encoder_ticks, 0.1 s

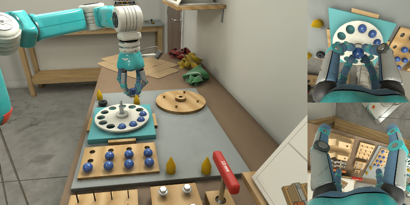R joints 116 50 -76 95 121 -97 -17, 404 -110 321, 0 0 -100, 0 100 0, 126, tips 0 -73 123, 72 0 123, 0 72 123, -72 0 123. L joints 50 86 -41 114 -85 93 37, 394 406 129, 1 0 -100, 100 -7 1, 23, tips 0 18 122, 18 0 123, 0 -19 123, -17 0 122. Torso joints 441. Base. Camera 732 -188 425, -37 82 -45, 92 40 -2
3369,2615,1179,3133,3423,943,1850,126,0,-73,123,72,0,123,0,72,123,-72,0,123,2616,3028,1587,3349,1075,3108,2464,23,0,18,122,18,0,123,0,-19,123,-17,0,122,441,0,0,2048

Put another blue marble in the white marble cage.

3369,2614,1179,3132,3423,943,1849,126,0,-73,123,72,0,123,0,72,123,-72,0,123,2565,3050,1579,3309,1056,3063,2417,8,0,17,122,14,0,121,0,-15,122,-15,0,121,440,0,0,2048
